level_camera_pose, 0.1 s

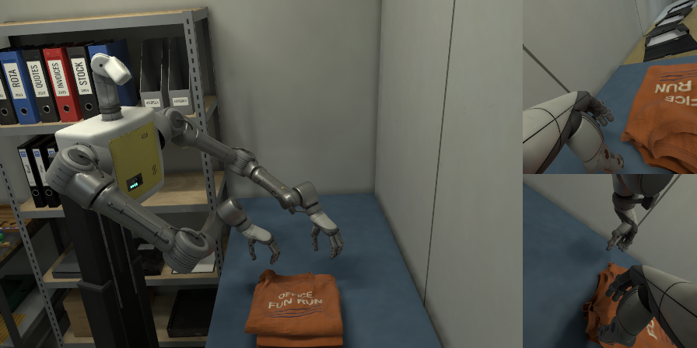R -58 926 1361, -3 100 1, 98 3 -17, 53, tips 13 16 134, 25 86 135, 6 85 135, -11 86 132. L 173 924 1371, -7 99 -10, -76 1 65, 61, tips 12 -12 134, 25 -89 136, 7 -89 135, -11 -90 131. Base. Camera 1077, -3 40 92, 100 7 0
R486732590497600501598503483053t500500500i500500500m500500500r500500500 L543731593493599490424501565061t500500500i500500500m500500500r500500500 B500500500

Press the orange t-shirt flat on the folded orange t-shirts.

R483726583494600501599506484065t499494500i500505500m500506500r500505500 L541724592490599498424493564064t499502500i500498500m500498500r500499500
